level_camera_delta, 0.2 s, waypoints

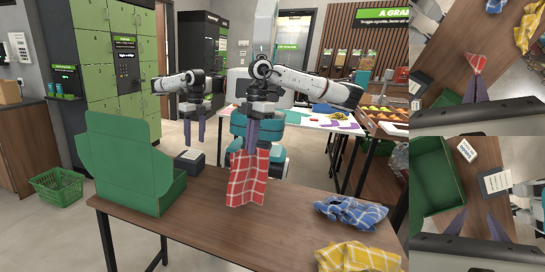R -32 356 848, 0 100 0, 75 0 66, 60. L 159 309 671, -4 100 -9, 43 -6 -90, 4. Base. Camera 558, 1 36 93, 100 -2 0

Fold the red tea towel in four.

R500500500 L495497492498515499496 B500500500
